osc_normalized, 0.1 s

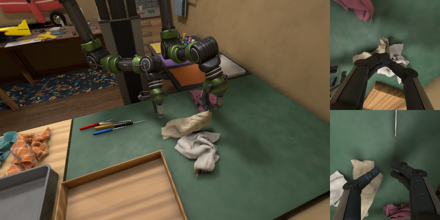R 476 58 72, 0 0 -100, -100 4 0, 22, tips 0 -20 146, 12 19 146, -12 19 146. L 604 249 157, 0 0 -100, 92 39 0, 0, tips 0 3 144, 12 0 145, -12 -6 148. Base. Camera 985 -63 600, -69 21 -70, 32 95 -4

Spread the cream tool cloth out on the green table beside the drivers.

[0.000, 0.000, 0.000, 0.000, 0.000, 0.000, 0.66, 0.000, 0.000, 0.000, 0.000, 0.000, 0.000, 0.000, 0.000, 0.000, 0.000, 0.000, 0.000, 0.000, 0.000, 0.000, 0.99, 0.000, 0.000, 0.000, 0.000, 0.000, 0.000, 0.000, 0.000, 0.000, 0.000, 0.000, 0.000]
